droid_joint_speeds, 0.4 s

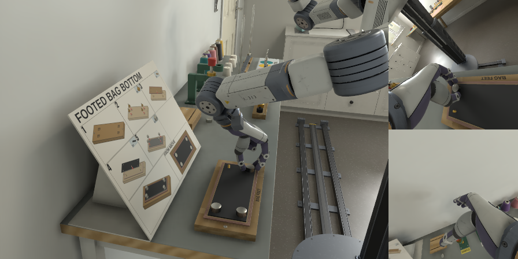R joints 39 63 4 117 -113 84 -91, 544 -362 458, 49 66 -57, 75 -65 -11, 96, tips 15 -12 123, 21 106 124, 4 106 125, -13 107 122, -28 104 102. L joints 77 41 -103 77 115 -88 -129, 471 249 41, 0 0 -100, 94 35 0, 24, tips 15 -27 124, 24 -66 125, 6 -67 126, -10 -43 56, -22 -41 51. Torso joints 782. Base. Camera 576 1036 515, 5 -90 -43, -100 -6 2

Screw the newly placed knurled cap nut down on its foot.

[-0.01, 0.00, 0.00, 0.00, 0.00, -0.01, 0.00, 0.00, 0.000, 0.000, 0.000, 0.000, 0.000, 0.000, 0.000, 0.000, 0.000, 0.000, 0.000, 0.000, 0.000, 0.000, 0.000, -0.11, 0.60, 0.07, 0.51, 0.21, 1.20, 1.58, 0.75, 0.000, 0.000, 0.000, 0.000, -0.003, -0.002, 0.000, 0.000, 0.000, 0.000, 0.007, 0.022, -0.001, 0.005, 0.011, 0.002, 0.000, 0.000, 0.000]
